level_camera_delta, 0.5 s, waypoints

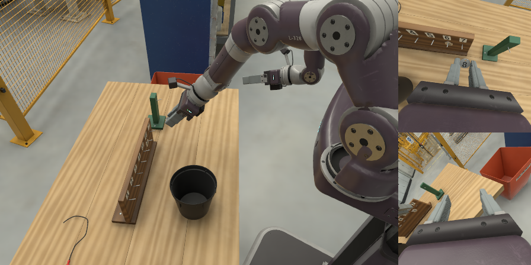R 197 632 901, -81 41 42, 57 40 71, 69. L -86 636 683, -62 78 8, 13 0 99, 24. Camera 782, 0 71 70, 100 0 0

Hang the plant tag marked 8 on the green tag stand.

R500500500 L506523610503526554495
